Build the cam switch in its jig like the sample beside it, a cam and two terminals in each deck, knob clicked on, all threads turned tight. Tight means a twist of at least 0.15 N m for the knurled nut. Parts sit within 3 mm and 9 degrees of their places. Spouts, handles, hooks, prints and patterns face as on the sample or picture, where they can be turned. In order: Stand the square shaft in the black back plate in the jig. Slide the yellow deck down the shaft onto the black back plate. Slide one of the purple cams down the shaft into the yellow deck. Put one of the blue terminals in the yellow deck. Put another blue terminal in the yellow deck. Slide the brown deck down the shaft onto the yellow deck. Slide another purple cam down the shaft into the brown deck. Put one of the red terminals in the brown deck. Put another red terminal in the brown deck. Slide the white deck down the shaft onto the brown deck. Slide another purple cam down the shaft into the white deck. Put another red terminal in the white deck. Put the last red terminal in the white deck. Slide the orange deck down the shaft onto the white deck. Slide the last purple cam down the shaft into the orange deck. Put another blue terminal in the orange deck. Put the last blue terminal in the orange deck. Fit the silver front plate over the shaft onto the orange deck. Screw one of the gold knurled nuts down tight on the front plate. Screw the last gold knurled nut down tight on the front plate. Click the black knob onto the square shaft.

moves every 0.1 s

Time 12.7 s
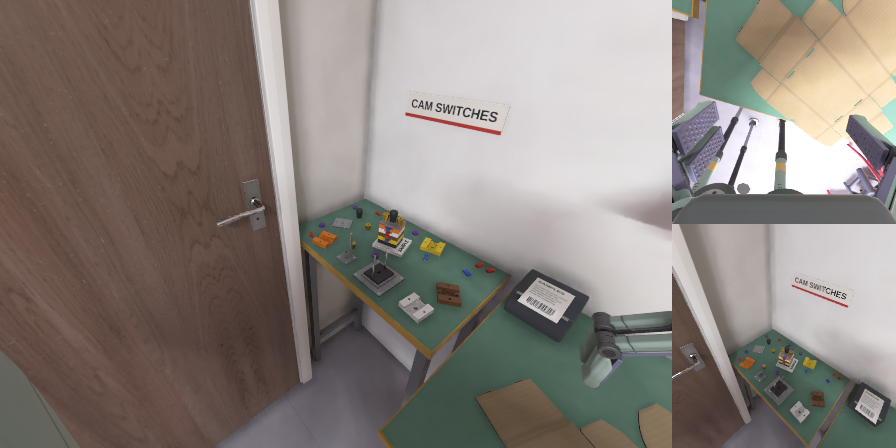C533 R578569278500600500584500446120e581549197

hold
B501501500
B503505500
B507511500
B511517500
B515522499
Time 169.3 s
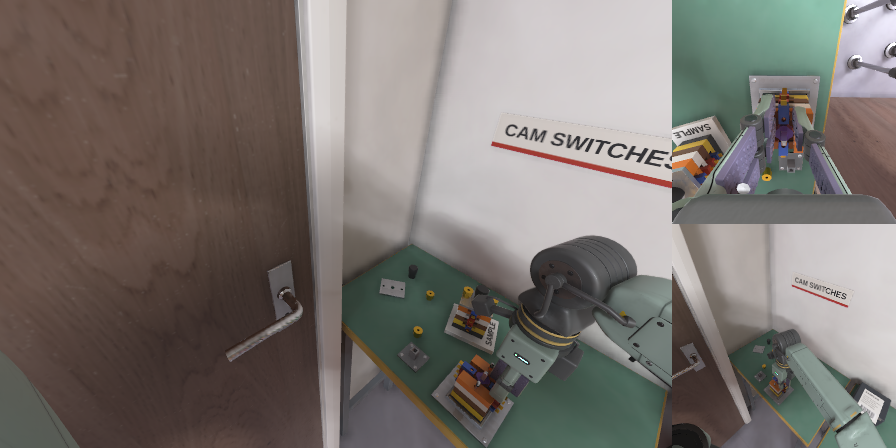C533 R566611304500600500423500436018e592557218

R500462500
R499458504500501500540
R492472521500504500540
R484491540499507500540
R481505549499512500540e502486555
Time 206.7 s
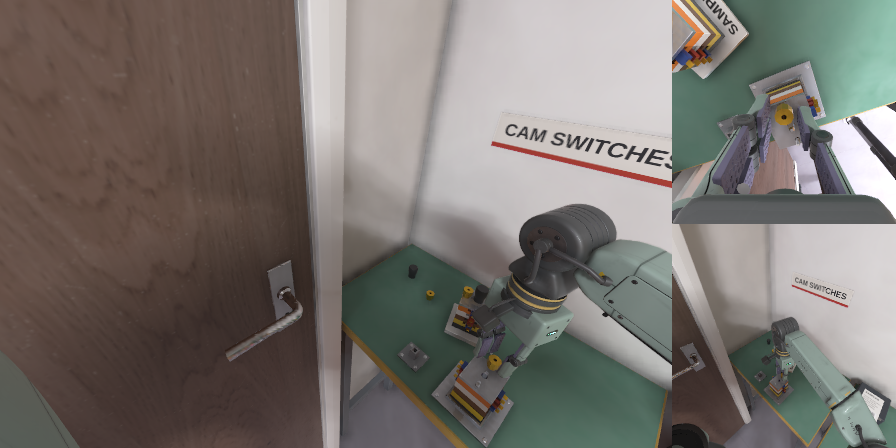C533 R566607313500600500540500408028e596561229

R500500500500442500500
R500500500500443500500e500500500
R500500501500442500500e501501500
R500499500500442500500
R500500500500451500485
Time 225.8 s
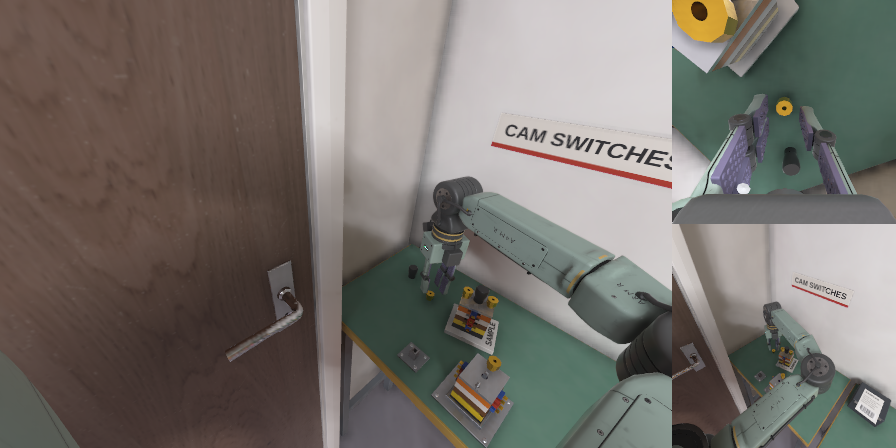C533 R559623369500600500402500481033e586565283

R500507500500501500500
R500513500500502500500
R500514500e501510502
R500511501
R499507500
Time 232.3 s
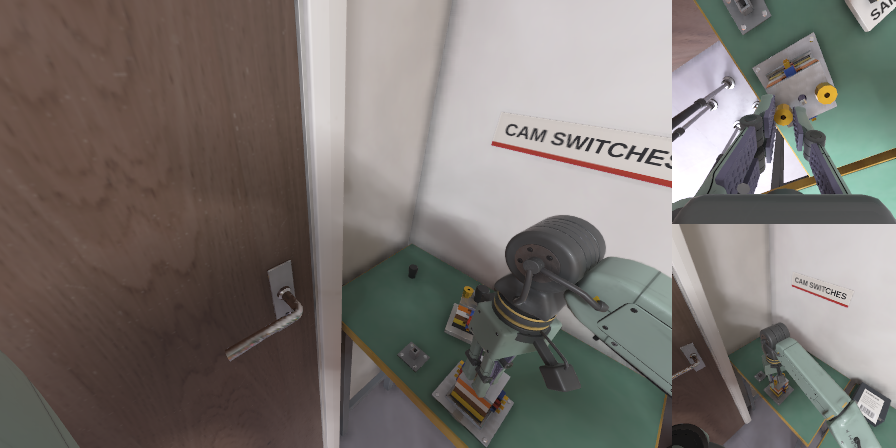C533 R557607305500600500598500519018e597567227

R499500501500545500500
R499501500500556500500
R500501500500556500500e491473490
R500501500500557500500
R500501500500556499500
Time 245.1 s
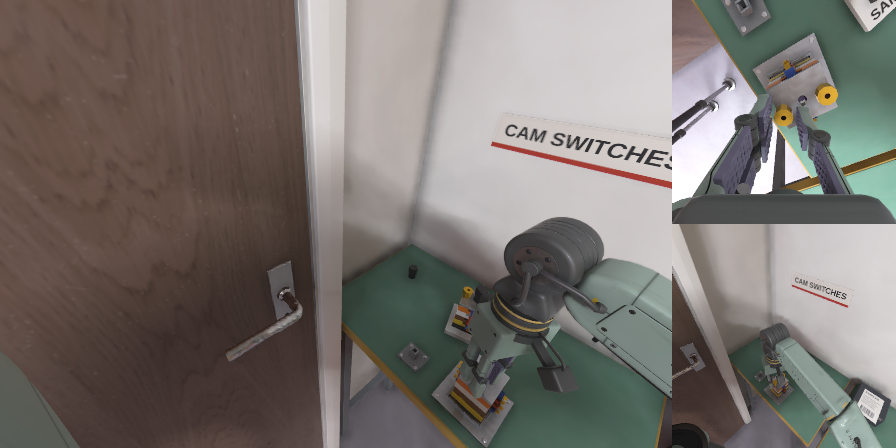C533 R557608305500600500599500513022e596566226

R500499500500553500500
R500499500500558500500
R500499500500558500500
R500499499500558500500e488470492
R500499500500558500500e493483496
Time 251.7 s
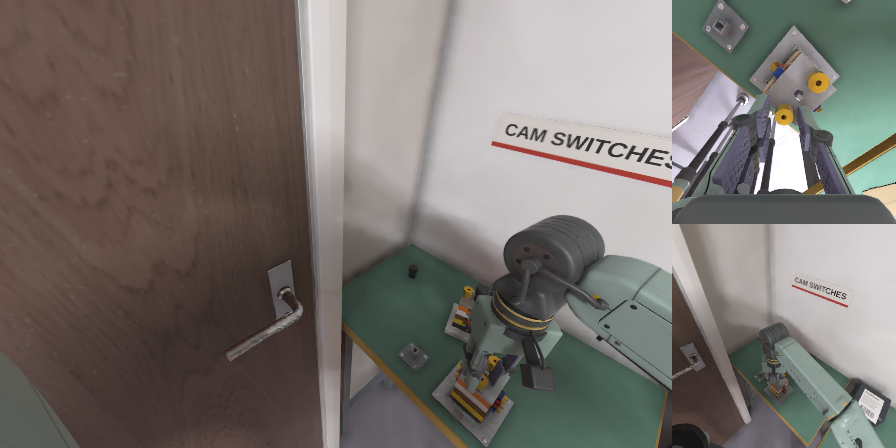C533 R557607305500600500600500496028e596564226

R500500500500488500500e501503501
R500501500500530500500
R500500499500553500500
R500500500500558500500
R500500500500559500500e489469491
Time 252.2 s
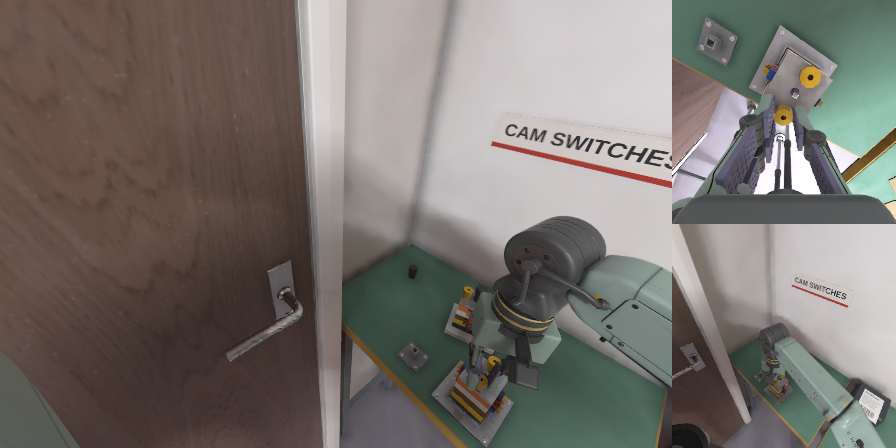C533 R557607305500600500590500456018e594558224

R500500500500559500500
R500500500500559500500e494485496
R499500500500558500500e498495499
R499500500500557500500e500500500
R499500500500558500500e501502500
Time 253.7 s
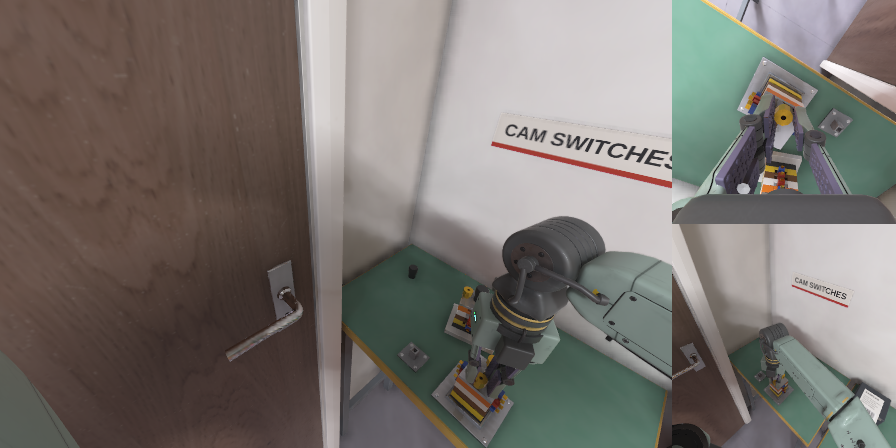C533 R556607305500600500410500544018e591550222

R501500501500557500500e499498500
R501501500500558500500e500501501
R500501500500558499500e500499500
R500501500500558500500e500500501
R501500500500559500500e500501501
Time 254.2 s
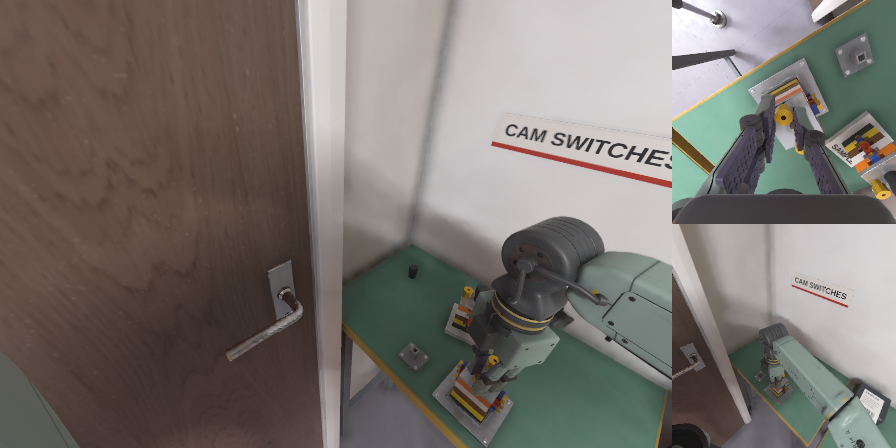C533 R556607306500600500493500600018e591550222

R501500500499558500500e499497500
R501500500499558500500
R501500500500554500500e489477495
R500500500500534500500
hold
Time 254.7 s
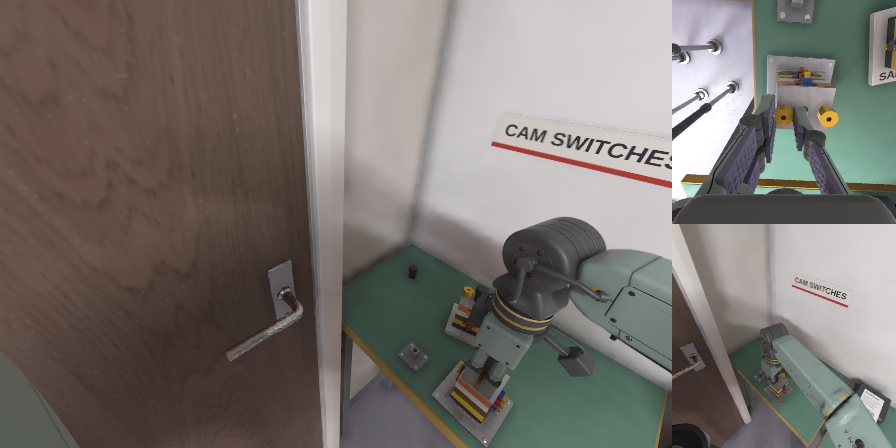C533 R557607306500600500575500566018e588544221

hold
R500500499500500500500
hold
R500500500500496500510
R500500500500477500500
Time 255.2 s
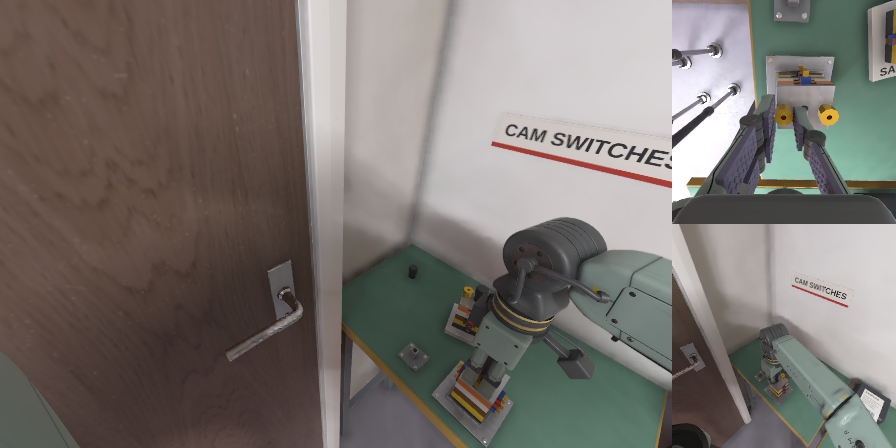C533 R557607305500600500575500566019e588544220

R500500500500456500500
R500500500500444500500e514531507
R500500500500442500500
R500500501500443499500
R500500500500442499500
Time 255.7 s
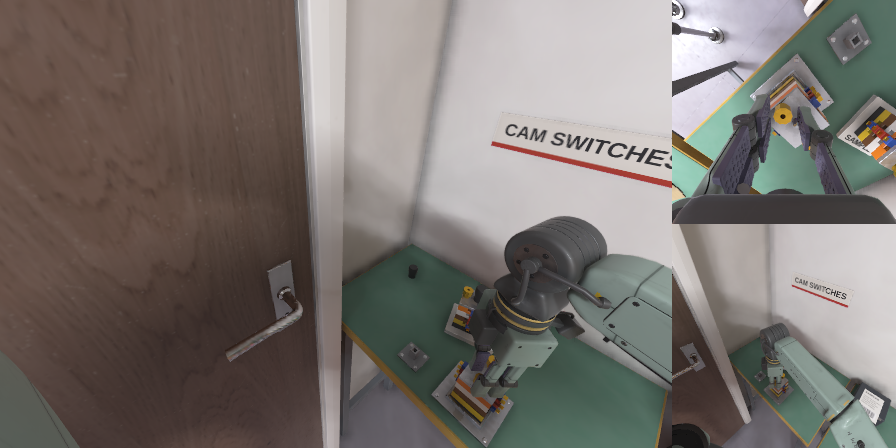C533 R557607306500600500492500600028e594557223

R500500500500442500500e504512505
R500501500500442500500e501504502
R500500500500442500500e499497500
R499500499500443500500e500502502
R500500499500442500500e500501501
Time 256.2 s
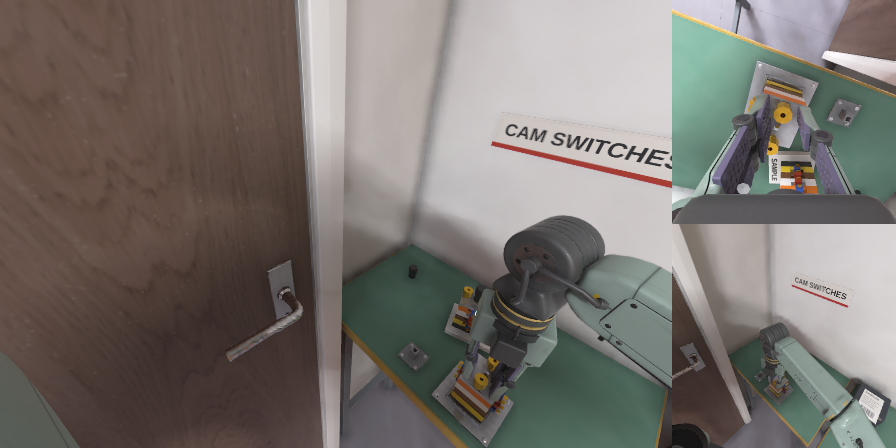C533 R557607305500600500410500543028e595561225

R500500500500443500500e499497500
R500500500500442500500e500500500
R500500500500442500500e500500501
R500500500501442500500e501504500
R500500500501442500500e499498498
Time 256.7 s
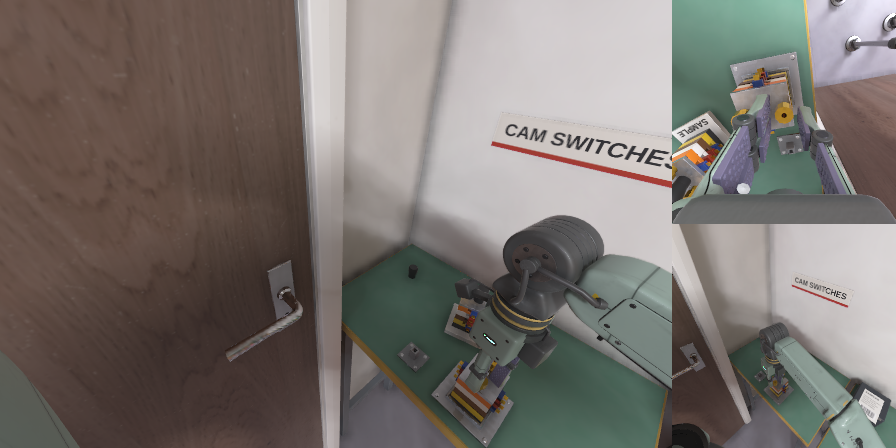C533 R557607305500600500418500443028e595561225

R500500500500443500500e501503500
R500500500500442500500e500500500
R500500500500442500500e500500501
R500500500500443500500e499496500
R500500500500442500500e501502501
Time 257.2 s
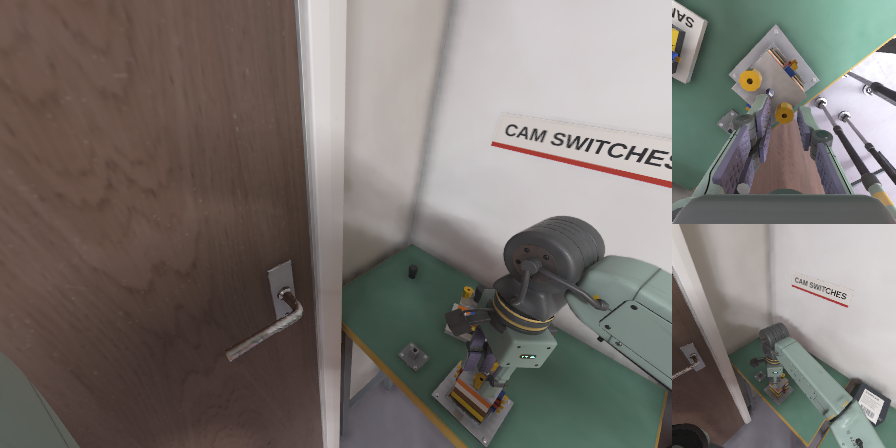C533 R557607305500600500506500400028e595561225

R501500500500441500500e500500500
R500500500500443500500e499497500
R500500500500443500500e500500500
R500500500501442500500e500502500
R500500500501442500500e501505501
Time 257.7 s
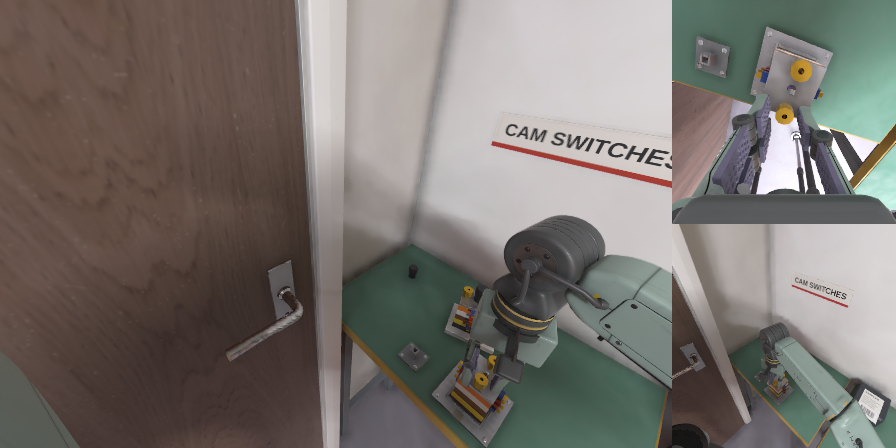C533 R557607305500600500590500456028e595561225

R500500500500442500500
R500500500500451500485
R501500501500489500500e501503501
R500500500500531500500
R500499499500553499500
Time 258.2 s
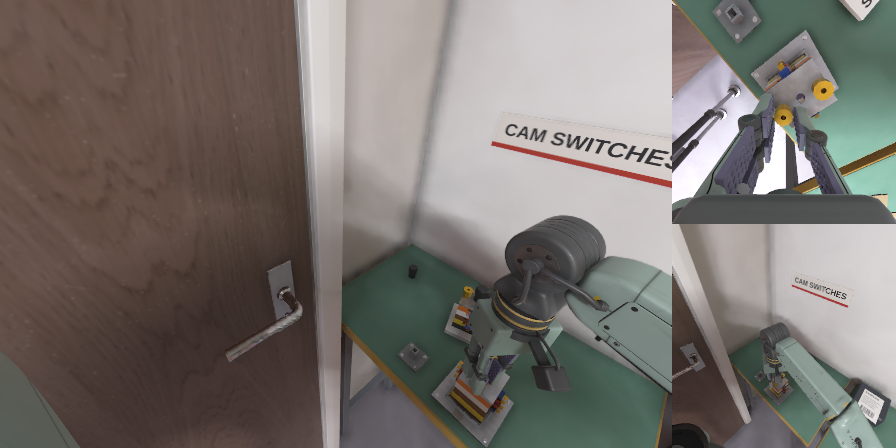C533 R557607306500600500600500496019e596564225

R500500500500558500500
R500500500500559500500e489469492
R500500500500558500500
R500500500500557500500e494485496
R500500500500558501500e498496498
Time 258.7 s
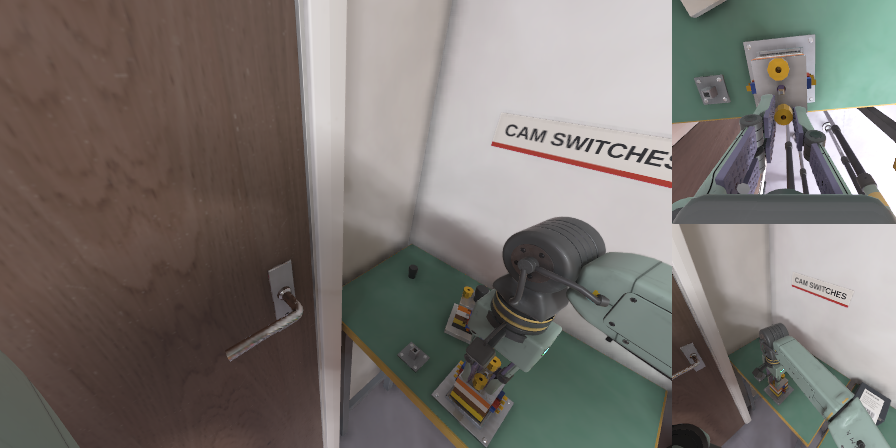C533 R557607305500600500546500411018e591551222

R499500500500558501500e500500500
R499500500500559500500e501502500
R499500500500557500500e499499500
R500500501500557500500e500500500
R500500501500558500500e500499500
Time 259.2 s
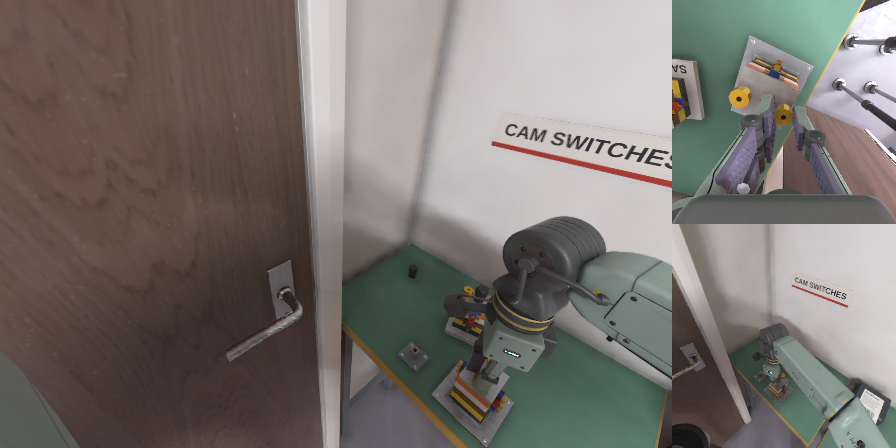C533 R557607305500600500455500410018e591550222

R500500501500558500500e501501500
R500500501500558500500e501502500
R500500501500558500500e500499498
R500500501500558500500e500500500
R500500500500557500500e500500499
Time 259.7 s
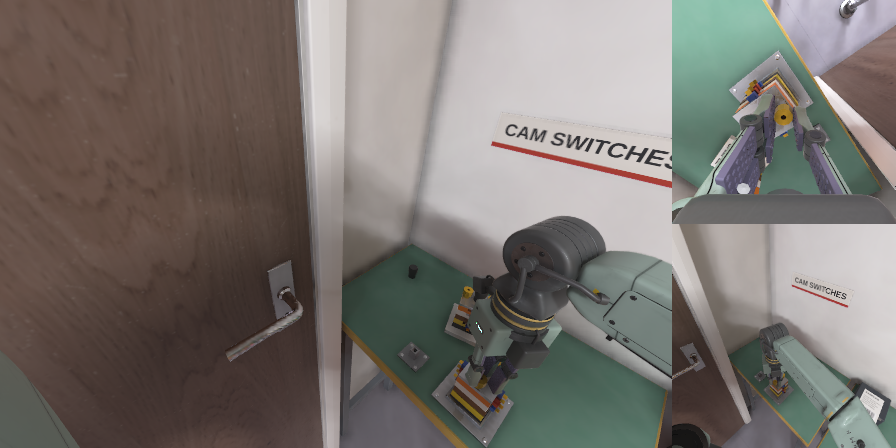C533 R557607305500600500400500504018e591550222

R500500500500557500500e500501500
R500500501500557500500e501501501
R500500501500558500500e499498501
R501500500500557500500e500501501
R501500500500558500500e500501500
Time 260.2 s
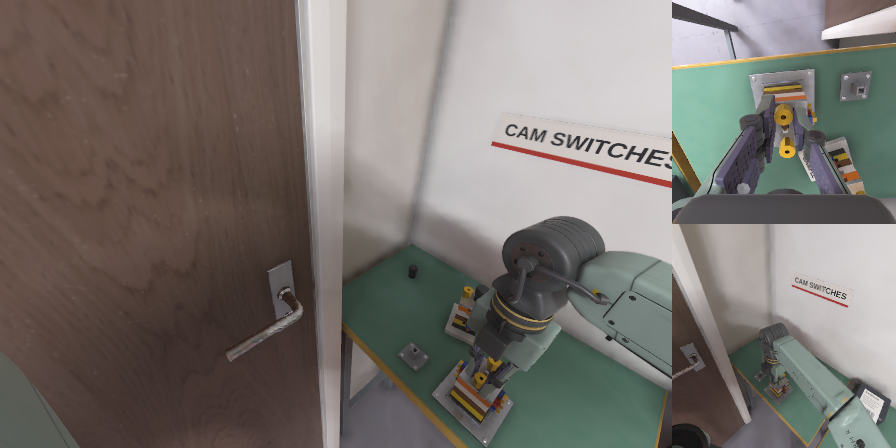C533 R557607306500600500454500589018e591550222

R500500500500557500500e500500501
R500500500500557500500e500501501
R500500500500558500500e498497501
R501500500500558500500
R501500500500555500500e489476495
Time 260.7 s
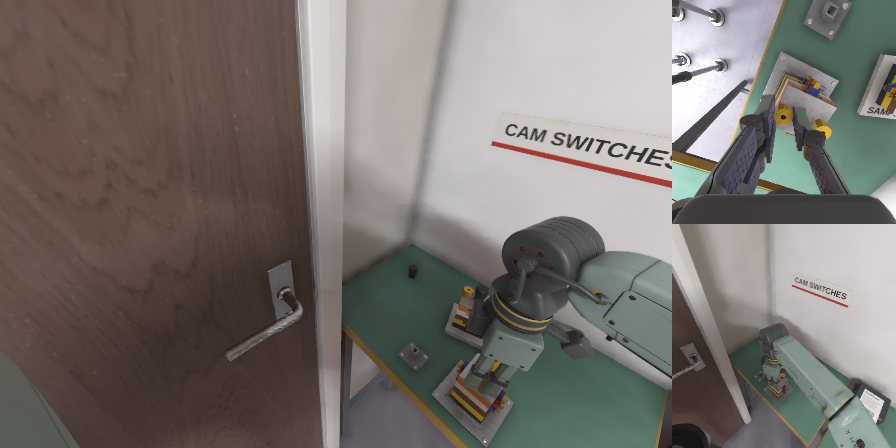C533 R557607306500600500552500585018e590548221

R500500500500536500500
hold
hold
hold
R500500500500477500510
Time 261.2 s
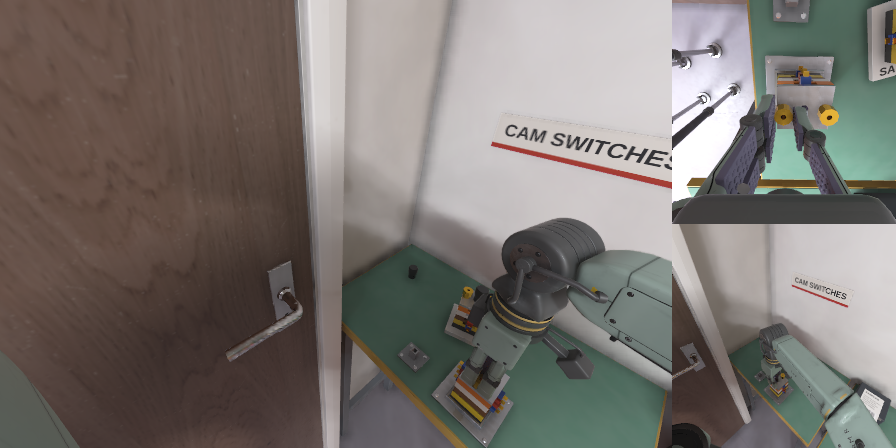C533 R557607306500600500576500565018e588544220

R500500500500454500500
R500500500500442500500e514532507
R500500500499442500500
R500500500500442500500
R500500500500443500500
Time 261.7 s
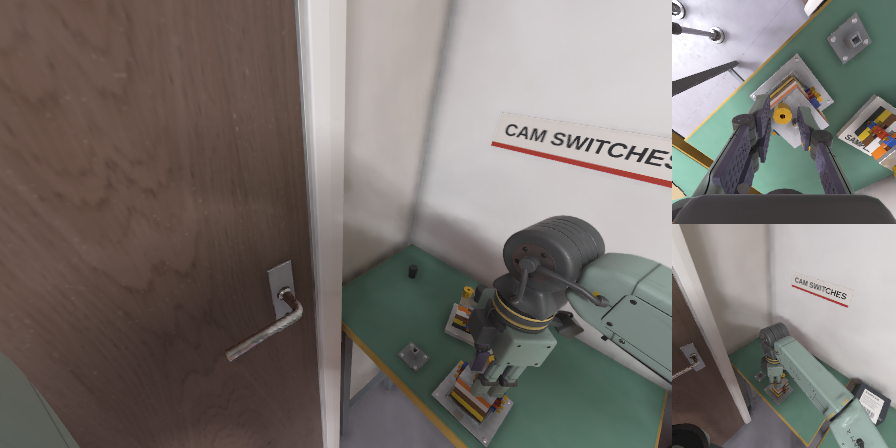C533 R557607306500600500493500600028e594557224

R500500500500441500500e504512505
R499500500500441500500e501504504
R499500499500442499500e500499500
R500500499500443500500e501503501
R500500500500441500500e500500500
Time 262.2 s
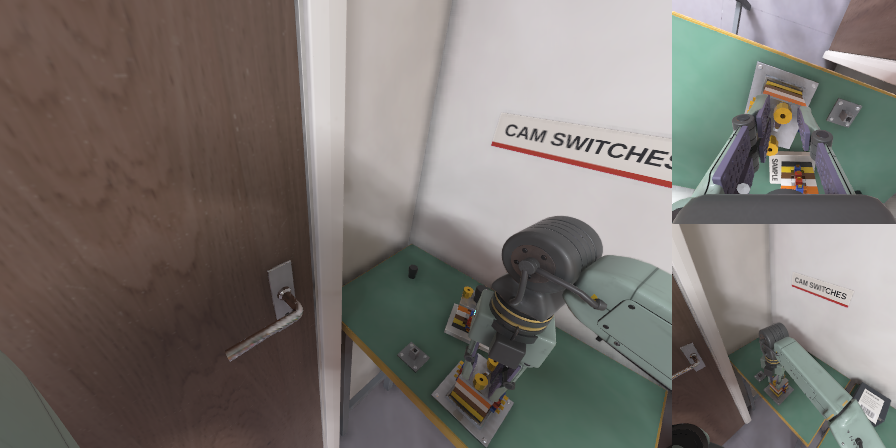C533 R557607305500600500410500543028e595561225

R500500500500442500500e499497499
R500500500500442500500e500500500
R500500500500442500500e501502499
R500500500500442500500e501503500
R500500500500443500500e499496498
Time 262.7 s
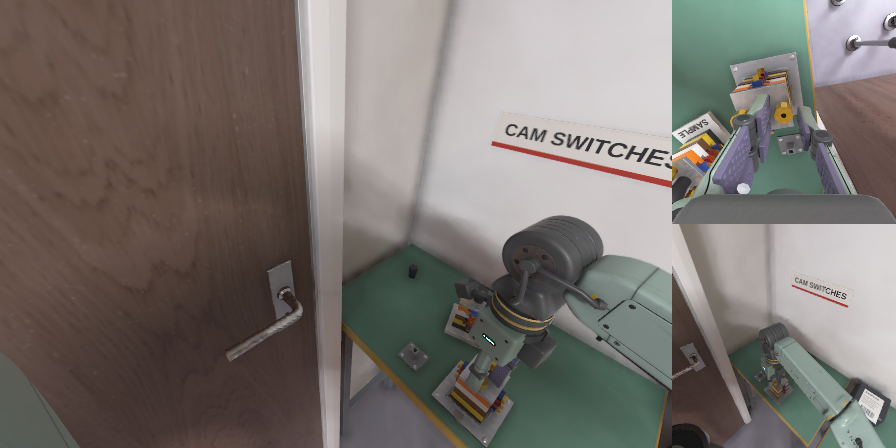C533 R557607305500600500417500444028e595561225

R500500500500442500500e501502500
R500500500500443500500e500500499
R500500500500443500500e500500499
R500500500500442500500e499497499
R500499500500442500500e501503501
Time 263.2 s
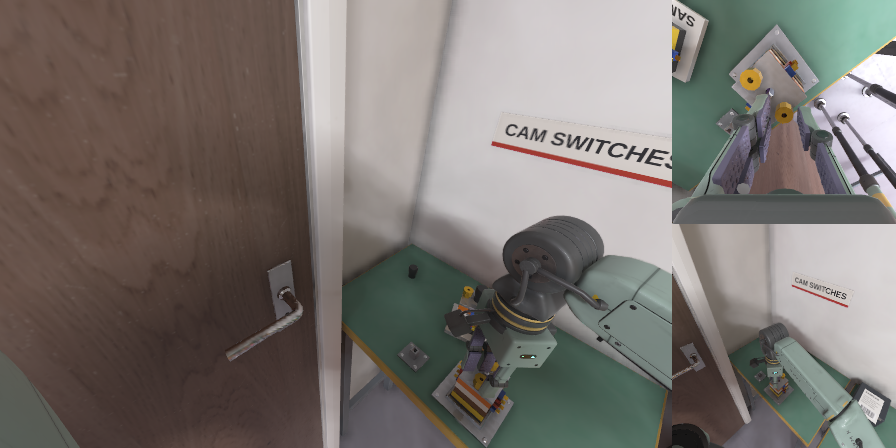C533 R557607305500600500508500400028e595561225

R501500500500443500500e500501500
R501500500500443500500e499498499
R500500500500443500500e500500500
R500500500500441500500e500501502
R500500501500442500500e501503502
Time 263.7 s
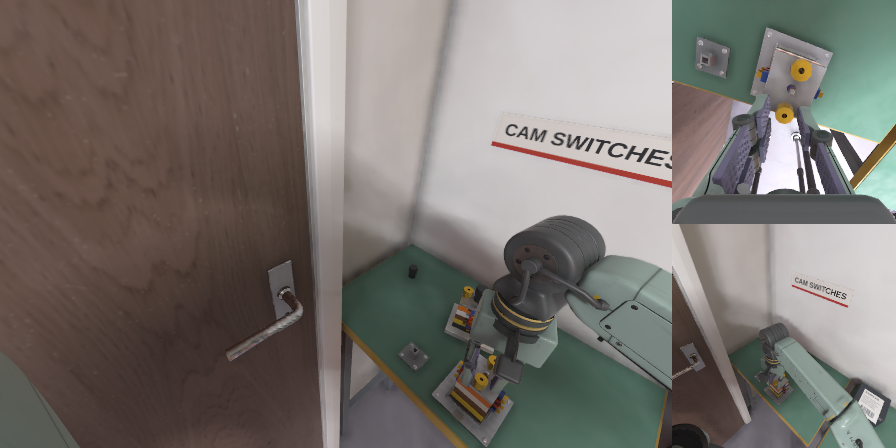C533 R557607305500600500590500456028e595562225

R500500500500442500500
R500500500500450500483
R500500500500488500500e501504502
R500500500500532500500
R500500499500554500500
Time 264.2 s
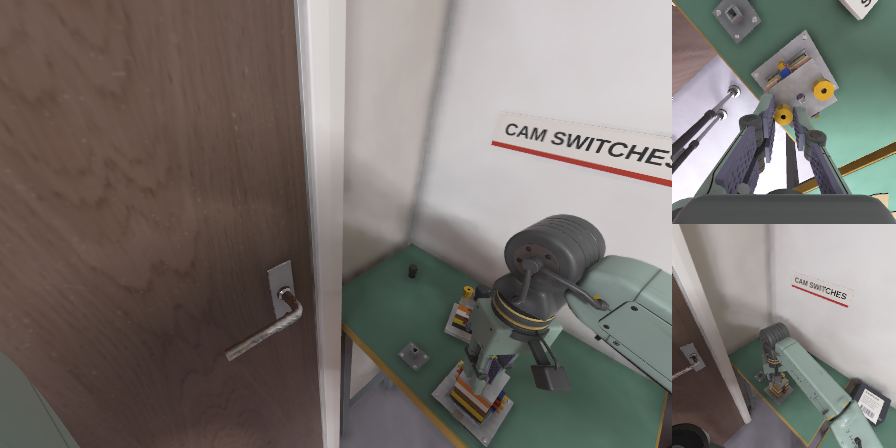C533 R557607305500600500600500495019e596563226

R500500500500557500500e491471491
R500500500500558500500
R500500500500559500500
R500500500500557500504e495487497
R499500500500557500500e498495499
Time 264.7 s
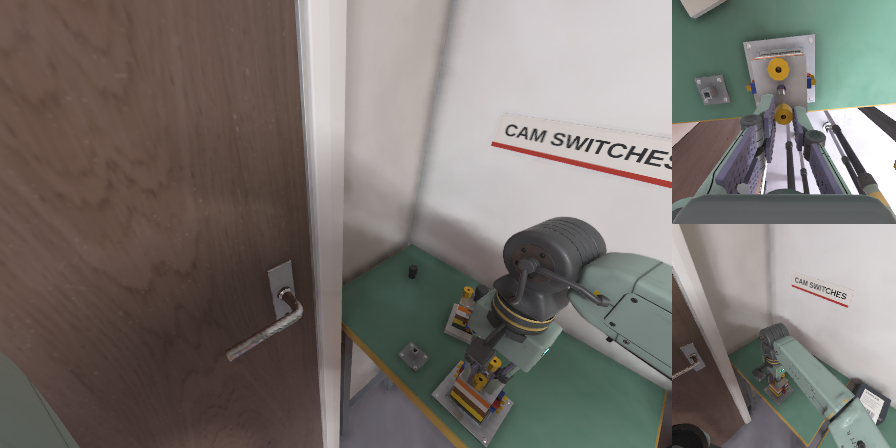C533 R557607305500600500546500411018e591551222

R499500500500557500500e499498500
R499500500500558501500e500501500
R500500500500558501500e500500498
R500500501500559500500e501502501
R500500501500559500500e500499500
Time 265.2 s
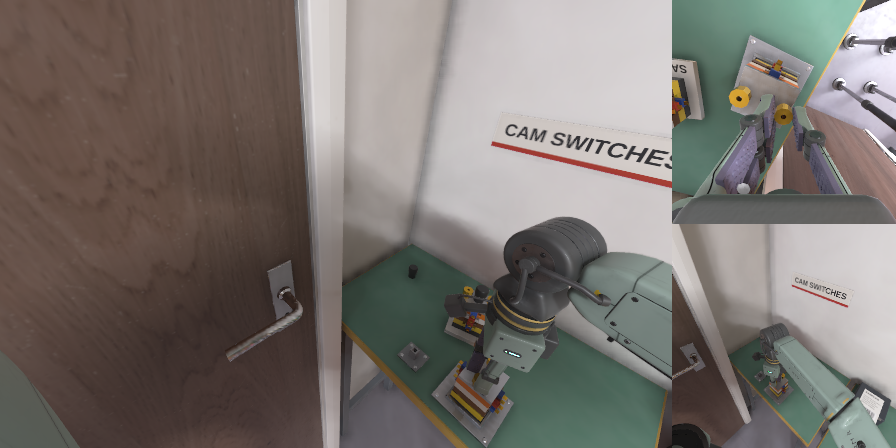C533 R557607305500600500446500416018e591551222

R500500501500557500500e500500500
R500500500500557500500e501502500
R500500500500557500500e499499500
R500500501500558500500e501501501
R500500501500558500500e500500501
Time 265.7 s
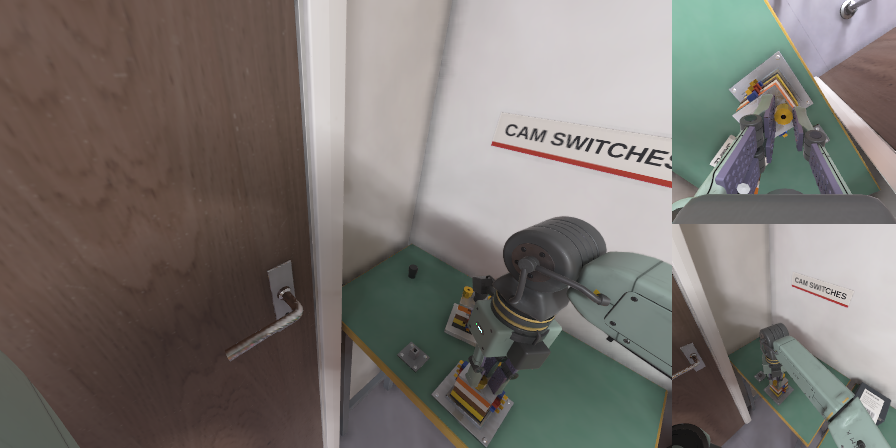C533 R557607305500600500400500503018e591551222

R500500501500558500500e500500501
R500500500500558500500e500501500
R500500500500558500500e499498500
R500500500500556500500e501502501
R500500500500493500500e500501500
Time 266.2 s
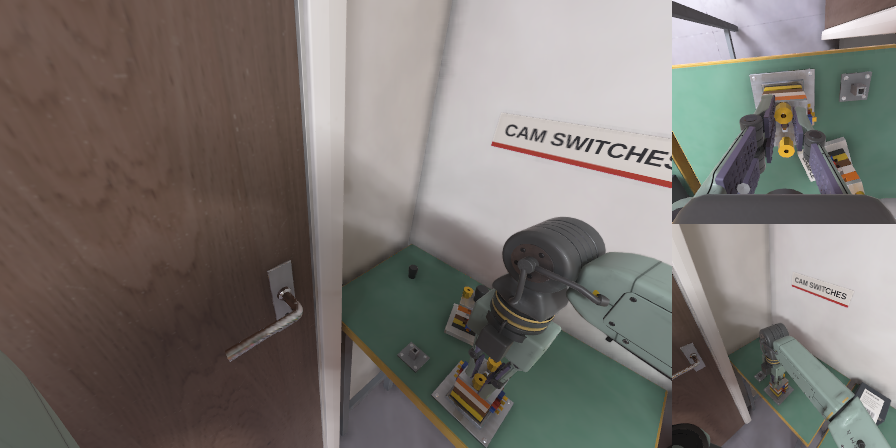C533 R557607305500600500452500588018e591551222

hold
hold
hold
hold
R500500500500506500490
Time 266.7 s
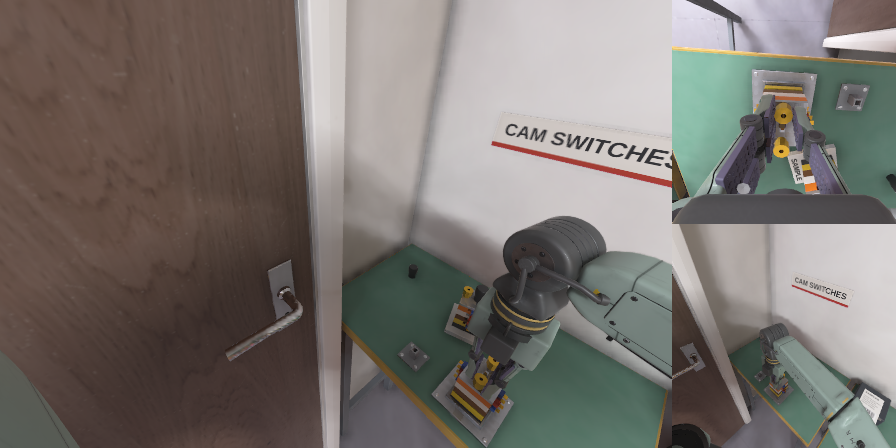C533 R557607305500600500432500573018e591550222

R500501500500513500500
R500501500500516500500e501502501
R500501500500516500500e505511503
R500501500500516500500
R500501500500516500500
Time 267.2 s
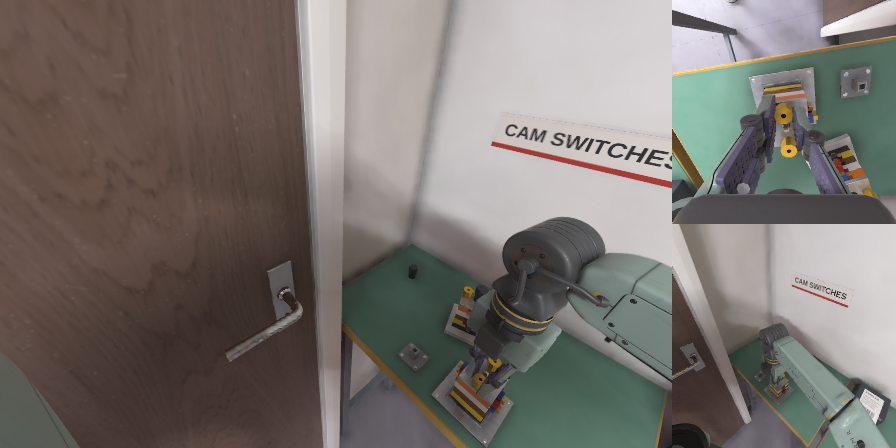C533 R556607305500600500452500588017e591552222

R500501500500511500500
hold
hold
R500501500500501500510
hold
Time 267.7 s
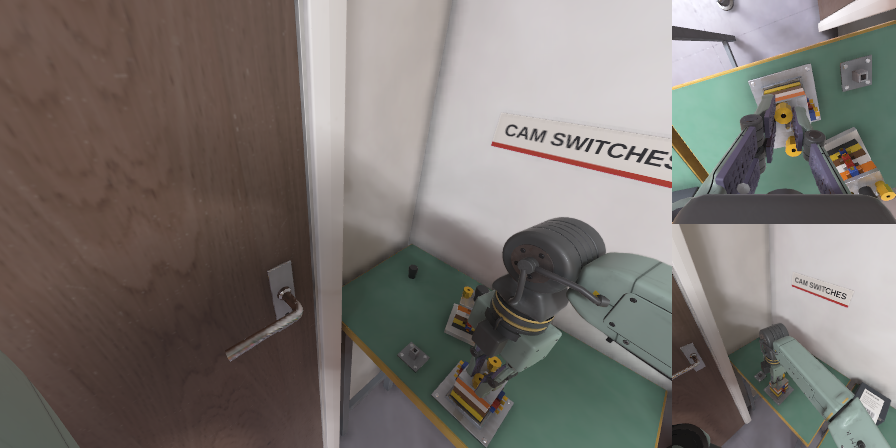C533 R557607305500600500460500592018e591550222

hold
hold
hold
hold
R500490500
R500482503500500500511
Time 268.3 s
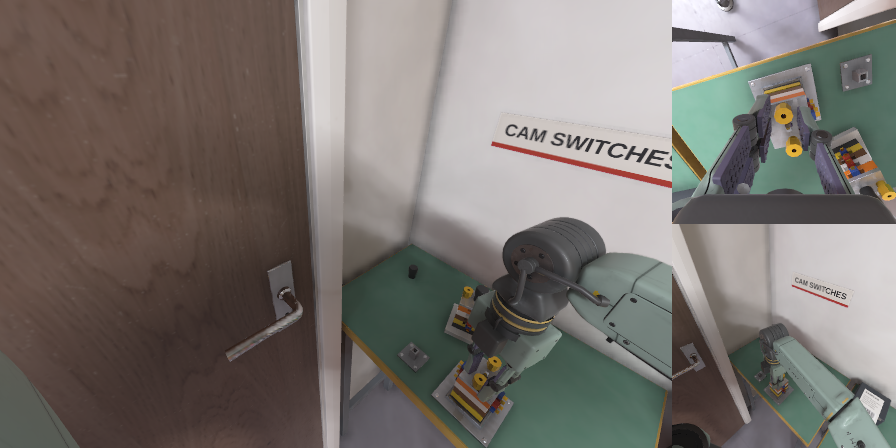C533 R557606305500600500461500592027e591550221

R499482519
R498489537499499500500e505495542
R498497548e510510556
R497502553500498500500e508514559
R497505553e501508554
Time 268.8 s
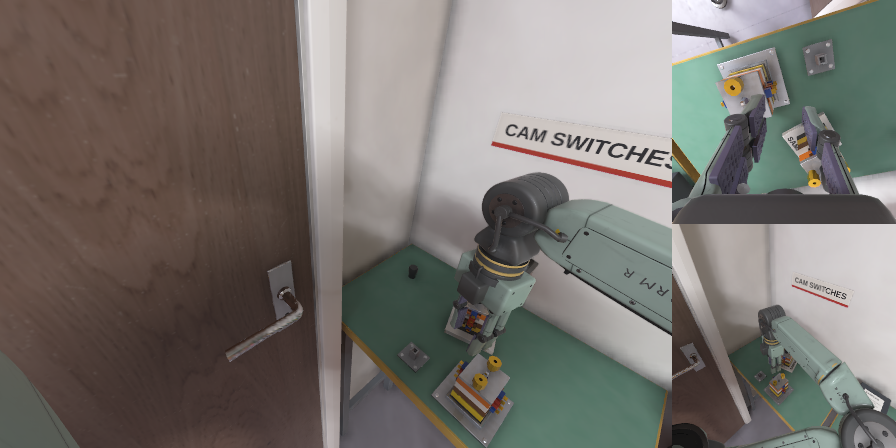C533 R556601324500600499459501591038e593550242

R497507554501498500500
R497508553
R497508554501498499500
R498509552
R498510553501498500500
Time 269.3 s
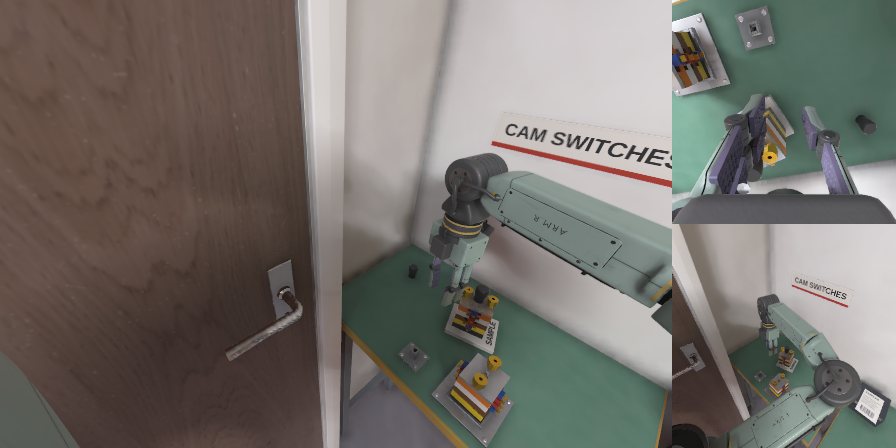C533 R554605352500600499456501590038e589552269

R498512553
R497513552501498500500
R497515551
R498516549501499499500
R499516542501499499500
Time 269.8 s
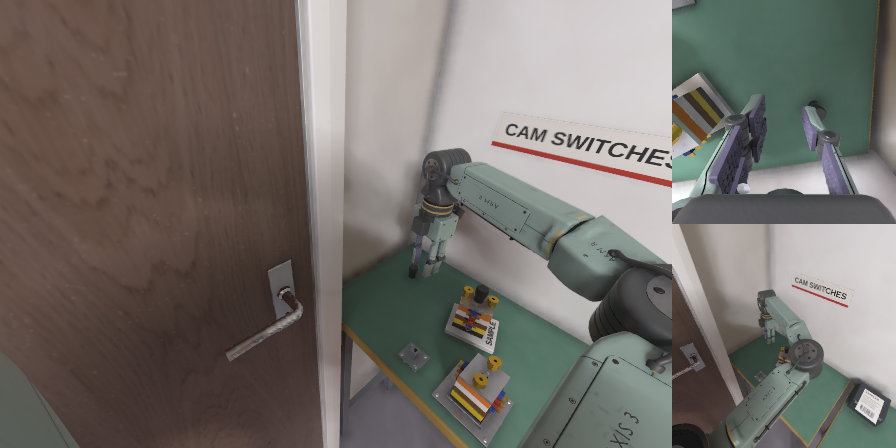C533 R553611378499600499454501589038e578557292

R499517535
R500516522
R500513513
R500508506
hold
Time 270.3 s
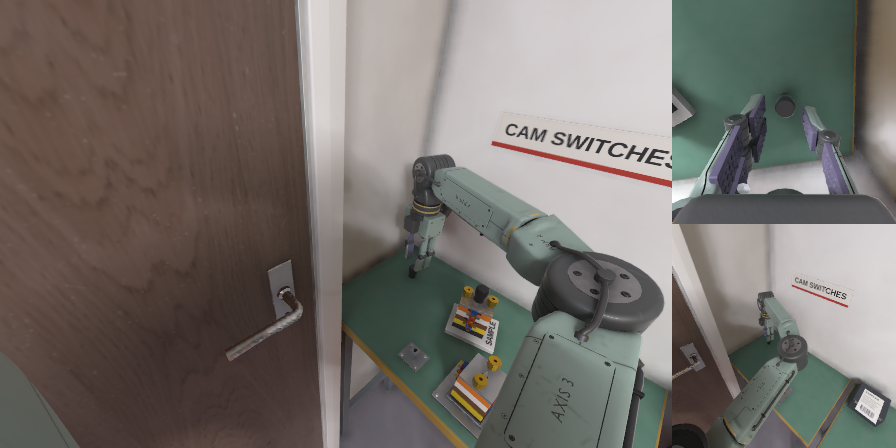C533 R552618389500600499453501588038e572562302

hold
hold
hold
R501508501
R502516501
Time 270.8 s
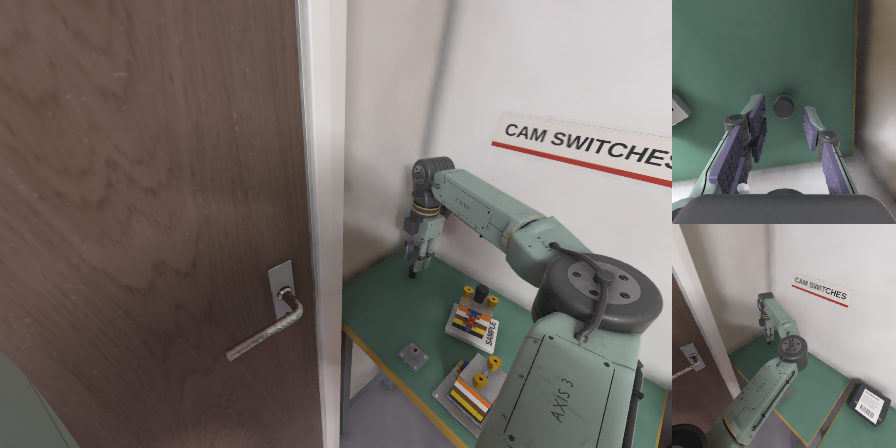C533 R552620390500600500453500588038e572562302

R502519501
R501515500
R500508500
hold
hold
R500500500500500500462
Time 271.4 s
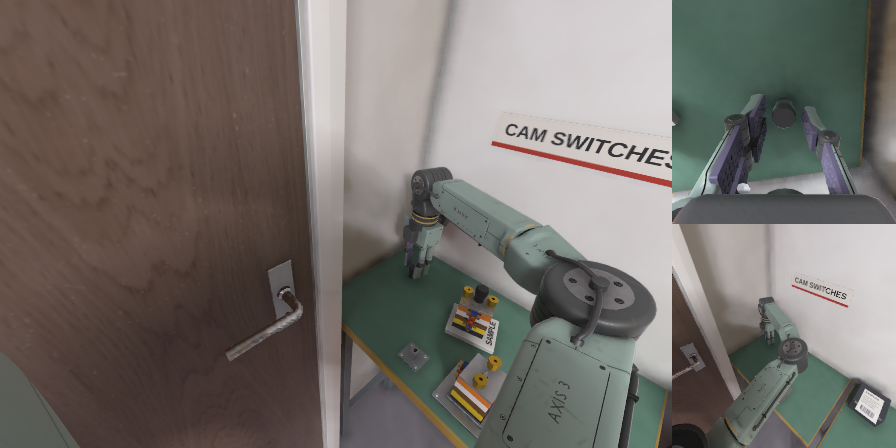C533 R553625390500600500453500588038e573565302

hold
hold
hold
hold
hold
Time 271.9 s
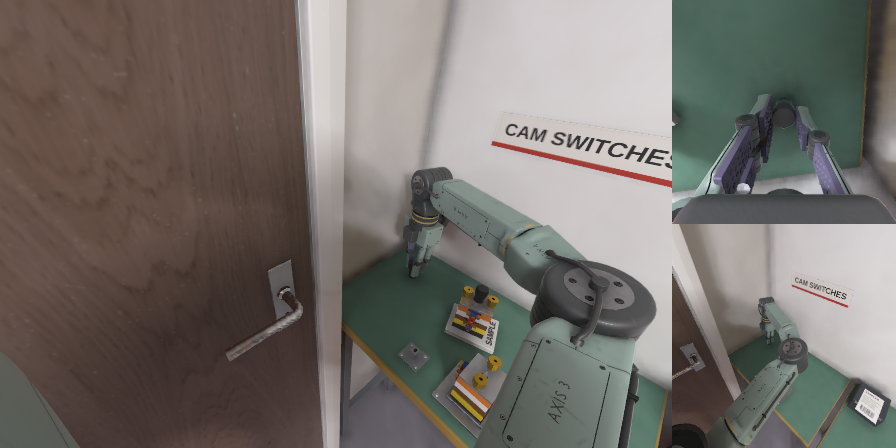C533 R553625390500600500453500588024e573565302

hold
hold
hold
hold
hold
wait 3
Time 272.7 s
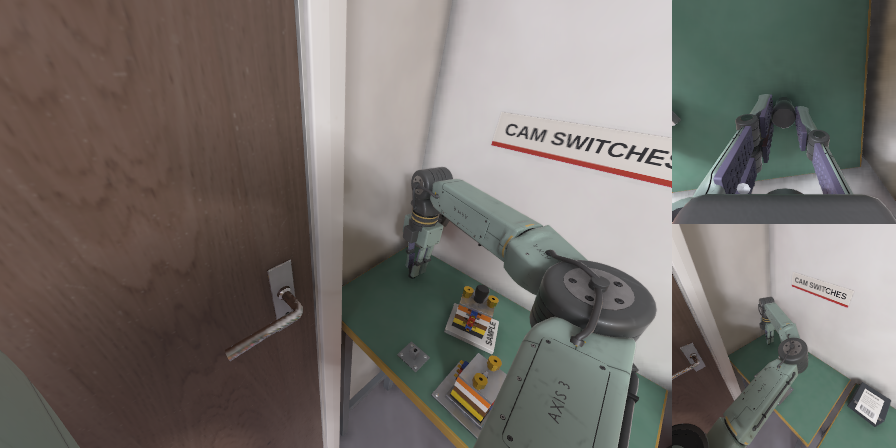C533 R553625390500600500453500588023e573565302

R500490497
R501479494
R502468484500499500500
R503464474500497500500
R504466464500496500500
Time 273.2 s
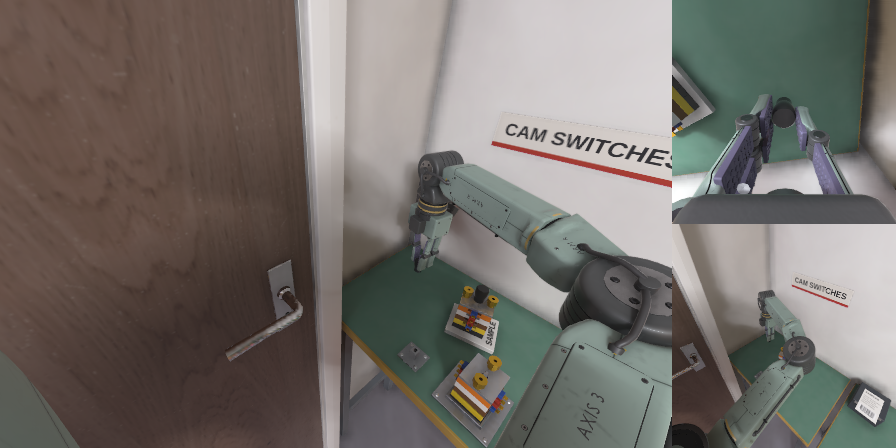C533 R554612382500600501451500587023e576559296

R505469457499496501500
R505474453499496501500e521487461
R505478451499496500500e520490459
R505482450499496500500
R506485449499496501500
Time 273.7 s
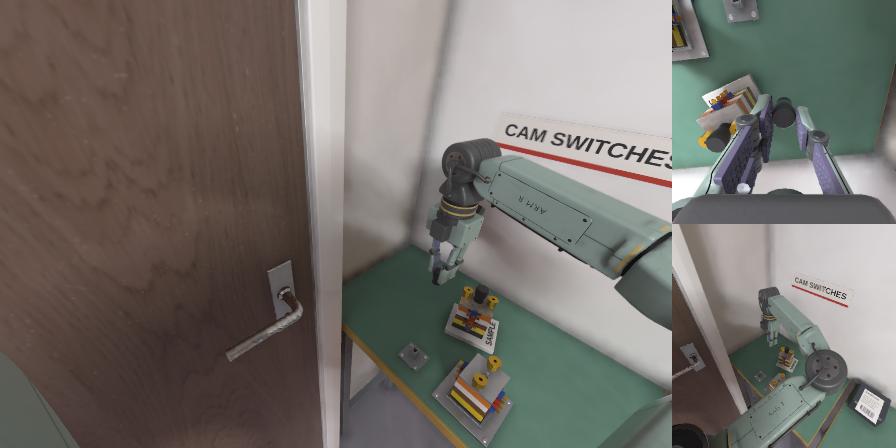C533 R556600357501600501445500583023e586552275

R506486448499496501500
R506488447499496501500
R506491446499495500500
R506494447499495500500
R506497447498496501500
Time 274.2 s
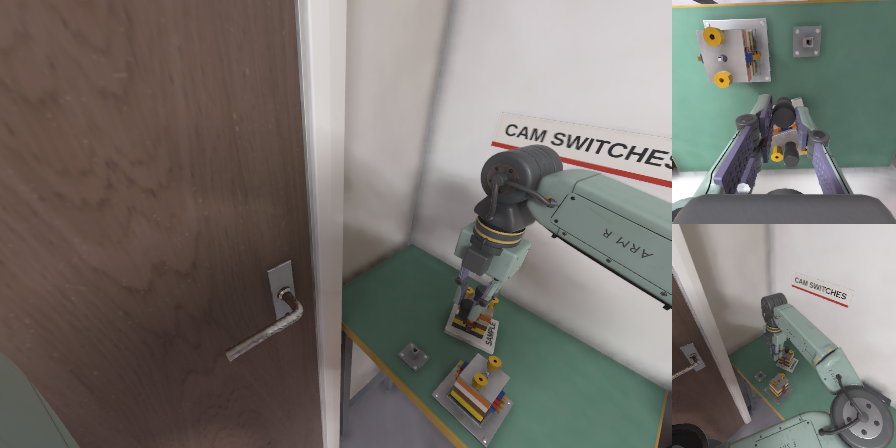C533 R559595329501600501439500579023e592549249

R506500448498497501500
R505504454499497501500
R504508463e502513464
R503511475e502514477
R501512486e501510487
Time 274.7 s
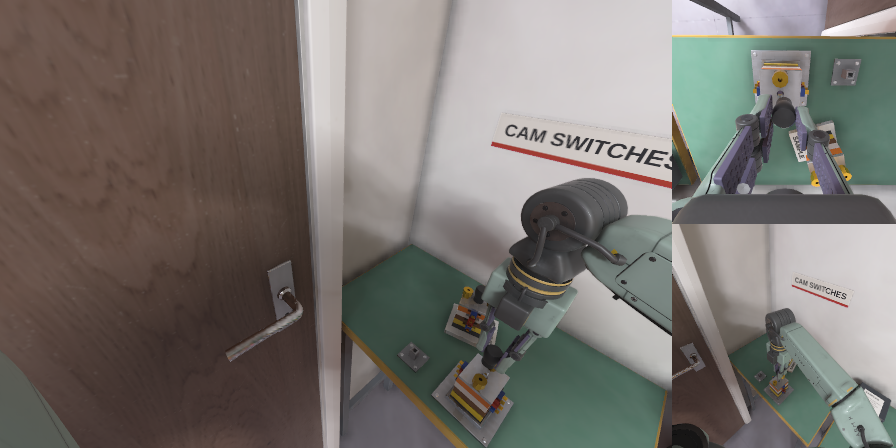C533 R562598311500600500436500577023e594555228

R500508495
hold
hold
hold
R500502500
R501504500
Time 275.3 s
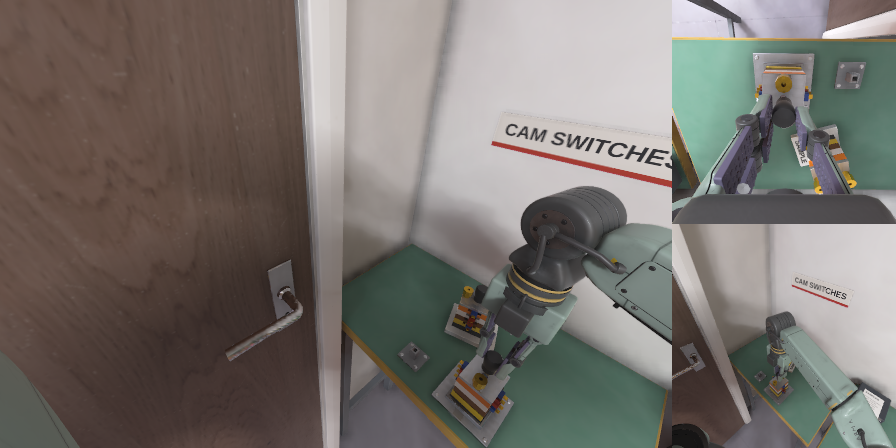C533 R562600310500600500436500577023e594556227

R501505500
R500504500
R499504500
R500505500
R500506500
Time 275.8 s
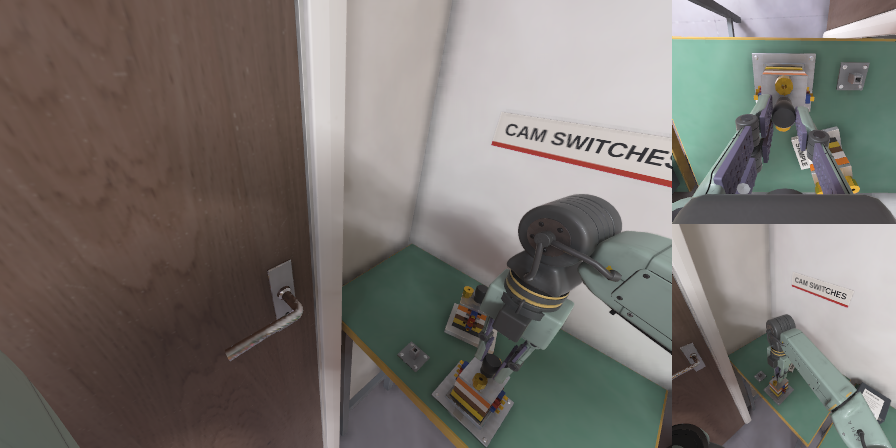C533 R562603310500600500436500577023e594557227

R500505500
R500505500
R500505500
hold
R500500500
